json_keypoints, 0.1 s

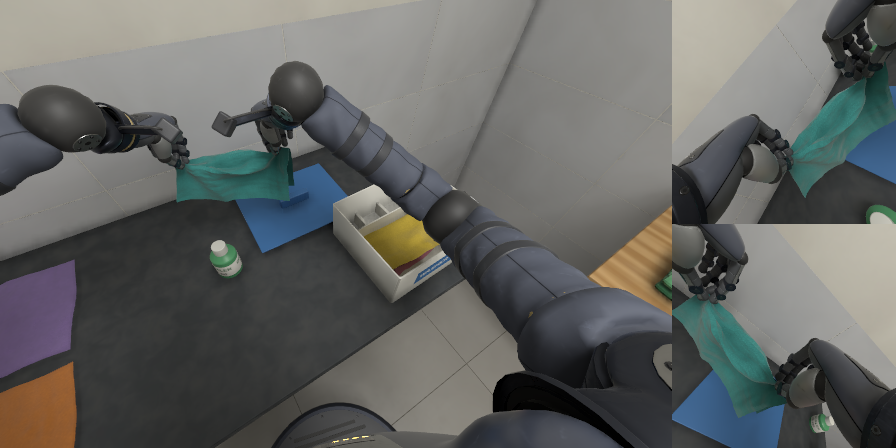R 632 -21 268, 22 0 -98, 93 29 21, 0, tips 15 41 123, 20 54 125, 4 53 124, -13 50 122, -28 52 109. L 633 162 269, 22 0 -97, -93 29 -21, 0, tips 16 -42 123, 21 -54 126, 4 -55 125, -12 -50 122, -28 -52 109. Base. Head -15 50. Camera 125 -20 606, 62 -17 -77, -26 -97 0
{"right": {"points": [605.5, -20.8, 385.0, 622.6, -24.0, 265.8, 641.2, -18.2, 270.0], "thumb": [14.7, 41.0, 122.7], "index": [20.3, 54.0, 125.3], "middle": [4.2, 53.2, 124.0], "ring": [-12.6, 49.5, 122.0], "little": [-27.6, 51.6, 109.4]}, "left": {"points": [606.6, 162.9, 385.9, 624.1, 165.3, 266.8, 642.7, 159.5, 271.1], "thumb": [15.8, -41.6, 123.0], "index": [21.0, -54.5, 125.6], "middle": [3.8, -54.9, 124.7], "ring": [-12.3, -49.6, 121.6], "little": [-27.7, -52.0, 109.0]}, "base": [0.0, 0.0, 0.000], "head": [-0.264, 0.873]}

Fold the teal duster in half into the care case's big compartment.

{"right": {"points": [605.1, -20.9, 385.2, 622.2, -24.1, 266.0, 640.9, -18.3, 270.2], "thumb": [16.1, 49.5, 119.7], "index": [20.0, 46.5, 122.5], "middle": [4.3, 52.1, 123.4], "ring": [-12.6, 50.3, 122.0], "little": [-27.6, 51.5, 109.4]}, "left": {"points": [606.4, 162.5, 385.6, 624.0, 164.9, 266.5, 642.6, 159.1, 270.8], "thumb": [16.5, -49.5, 119.9], "index": [20.2, -46.6, 123.2], "middle": [4.1, -53.0, 123.7], "ring": [-12.3, -49.5, 121.6], "little": [-27.7, -51.5, 109.0]}, "base": [0.0, 0.0, -0.106]}
